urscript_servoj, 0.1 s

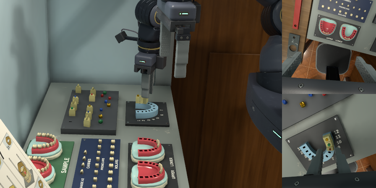R joints 9 34 5 113 -39 37 57, 421 -243 62, 1 0 -100, -50 -86 0, 24. L joints -29 26 -7 90 -16 73 29, 451 95 275, 0 0 -100, 0 -100 0, 110. Torso joints 519. Base. Camera 686 934 580, -19 -90 -40, -98 19 4
servoj([0.1636, 0.5950, 0.0800, 1.9696, -0.6877, 0.6514, 0.9952]) # right
rq_move(200) # right
servoj([-0.5115, 0.4470, -0.1237, 1.5772, -0.2819, 1.2712, 0.5004]) # left
rq_move(0) # left
set_torso([0.519])
set_base([0.000, 0.000, 0.0000])

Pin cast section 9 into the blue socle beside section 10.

servoj([0.0888, 0.6233, 0.0592, 1.8430, -0.5919, 0.7444, 1.1694]) # right
servoj([-0.5108, 0.4482, -0.1237, 1.5757, -0.2815, 1.2714, 0.4996]) # left
set_base([0.000, 0.000, 0.0002])
